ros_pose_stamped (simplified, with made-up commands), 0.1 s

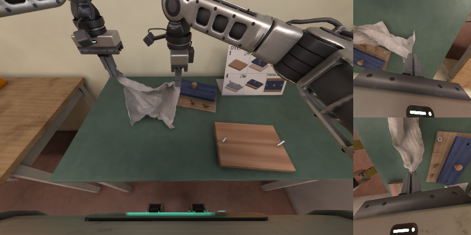R 479 -6 263, 0 0 -100, 100 5 0, 2. L 493 221 291, 0 -1 -100, 2 100 -1, 2. Base. Head 0 52. Camera 115 0 521, 62 0 -79, 0 -100 0
right_pose: {position: {x: 0.4793, y: -0.0060, z: 0.2625}, orientation: {x: -0.689, y: -0.724, z: 0.001, w: 0.000}}
right_gripper: {position: 0.0021}
left_pose: {position: {x: 0.4928, y: 0.2206, z: 0.2909}, orientation: {x: -0.010, y: -1.000, z: 0.003, w: 0.001}}
left_gripper: {position: 0.0020}
base: {forward: 0.0000, left: 0.0000, turn_left: 0.000}
head: {pan: -0.001, tilt: 0.908}

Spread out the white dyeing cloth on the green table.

right_pose: {position: {x: 0.5118, y: -0.0312, z: 0.2892}, orientation: {x: -0.696, y: -0.718, z: 0.005, w: -0.003}}
right_gripper: {position: 0.0030}
left_pose: {position: {x: 0.5339, y: 0.2075, z: 0.3151}, orientation: {x: -0.002, y: -1.000, z: -0.002, w: 0.001}}
left_gripper: {position: 0.0029}
base: {forward: -0.0003, left: 0.0000, turn_left: 0.000}
